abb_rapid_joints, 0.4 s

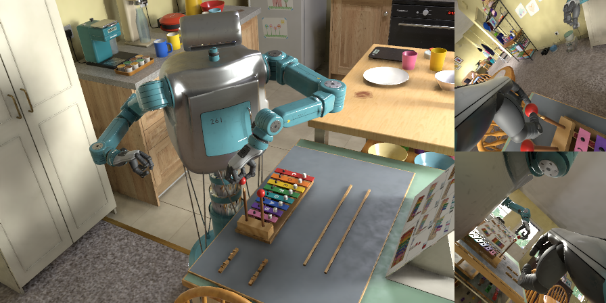R joints -57 4 55 127 137 -78 -96, 159 -322 180, 58 49 -65, 49 42 76, 11, tips 17 28 107, 18 65 108, 6 43 74. L joints 92 17 -85 97 88 -57 -3, 429 -73 227, 0 0 -100, -13 99 0, 11, tips 17 -28 107, 18 -64 108, 7 -44 63. Torso joints 329. Base. Camera 1517 -466 1098, -80 26 -54, 37 93 -9
T_ROB_R: MoveAbsJ [-56.7,4.4,55.2,126.7,137.2,-77.8,-96.1], vmax, fine, tool0;
T_ROB_R: g_MoveTo 11.2;
T_ROB_R: Set_thumb [17.3,28.0,106.6];
T_ROB_R: Set_index [17.9,65.3,107.9];
T_ROB_R: Set_middle [6.0,43.1,73.9];
T_ROB_L: MoveAbsJ [91.6,17.0,-85.5,97.4,87.9,-56.7,-2.9], vmax, fine, tool0;
T_ROB_L: g_MoveTo 10.9;
T_ROB_L: Set_thumb [17.2,-27.9,107.1];
T_ROB_L: Set_index [17.6,-63.5,108.2];
T_ROB_L: Set_middle [6.7,-44.0,63.1];
Set_torso [328.5];
Set_base [0.0,0.0,0.0];

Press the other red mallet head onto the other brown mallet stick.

T_ROB_R: g_MoveTo 11.3;
T_ROB_R: Set_thumb [17.3,27.3,106.9];
T_ROB_R: Set_index [18.3,65.8,107.9];
T_ROB_R: Set_middle [6.0,43.2,74.1];
T_ROB_L: MoveAbsJ [89.8,17.9,-86.3,98.0,86.4,-55.5,-3.4], vmax, fine, tool0;
T_ROB_L: g_MoveTo 0.0;
T_ROB_L: Set_thumb [18.2,-37.5,102.3];
T_ROB_L: Set_index [19.7,-51.6,102.5];
T_ROB_L: Set_middle [6.7,-44.1,63.0];
Set_base [0.0,0.1,0.0];
